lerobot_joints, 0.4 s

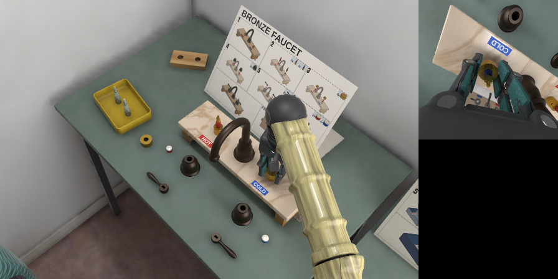R joints 126 81 61 111 -81 -95 -136, 605 -532 116, -1 1 -100, 26 97 1, 33. Torso joints 497. Camera -13 -563 1129, 54 18 -82, 29 -96 -1
{"j1.pos": 126.4, "j2.pos": 81.1, "j3.pos": 61.3, "j4.pos": 110.7, "j5.pos": -81.5, "j6.pos": -95.4, "j7.pos": -136.3, "grip.pos": 29, "t1.pos": 497.3}

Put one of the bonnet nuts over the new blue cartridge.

{"j1.pos": 126.7, "j2.pos": 81.2, "j3.pos": 60.7, "j4.pos": 110.7, "j5.pos": -81.5, "j6.pos": -95.0, "j7.pos": -125.9, "grip.pos": 0, "t1.pos": 497.3}
